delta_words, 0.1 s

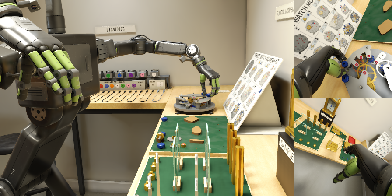R -178 89 472, 0 100 0, 93 0 -36, 96, tips 15 -12 123, 21 106 124, 4 106 125, -13 107 122, -28 104 102. L 285 277 1298, 0 100 0, -66 0 75, 25, tips 15 -26 125, 24 -67 126, 6 -66 125, -10 -40 60, -22 -40 54. Base. Camera 344, -1 21 98, 100 5 0

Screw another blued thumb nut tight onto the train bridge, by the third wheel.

R right 0 tipaway 0 L up 1 ccw 18 close 1t500500500i499500499m500499500r500500502l501501505 B500500500
